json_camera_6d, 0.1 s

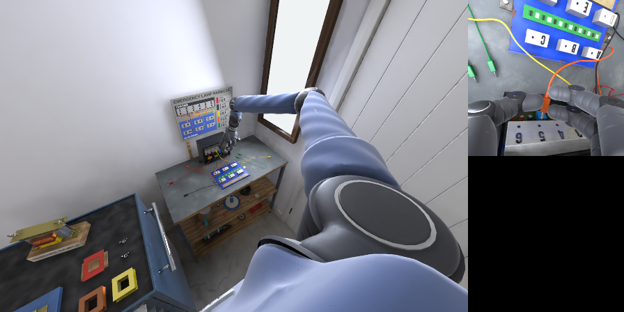R -59 -35 1150, -26 80 55, -71 23 -67, 5, tips 0 -15 158, 15 12 160, -15 13 160. Base. Head -41 41. Camera 1642, 0 -75 -67
{"arm": {"position": [-0.059, -0.035, 1.150], "rotation": [0.658, 0.559, -0.505, -0.709, 0.232, -0.666], "gripper": 0.005, "thumb": [0.000, -0.015, 0.158], "index": [0.015, 0.012, 0.160], "middle": [-0.015, 0.013, 0.160]}, "base": [0.000, 0.000, 0.000], "head": [-0.718, 0.721]}

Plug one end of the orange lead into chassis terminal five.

{"arm": {"position": [-0.059, -0.035, 1.150], "rotation": [0.658, 0.559, -0.505, -0.709, 0.232, -0.666], "gripper": 0.000, "thumb": [0.000, -0.012, 0.157], "index": [0.015, 0.010, 0.159], "middle": [-0.015, 0.010, 0.159]}, "base": [0.000, 0.000, 0.000], "head": [-0.718, 0.721]}
